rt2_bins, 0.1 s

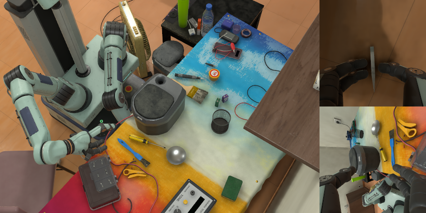R 499 -333 855, 28 77 -57, -20 -54 -82, 97, tips 0 -58 177, 15 64 177, -15 59 179. L 460 -72 12, 0 0 -100, 92 39 0, 24, tips 0 24 159, 15 -22 160, -15 -22 160. Camera 1104 -688 2341, -30 35 -89, 82 58 -4

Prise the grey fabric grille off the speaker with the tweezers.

0 128 128 128 128 128 128 93 128 128 128 128 128 128 128 128 128 128 128 126 128 128 128 215 128 128 128 128 128 128 128 128 128
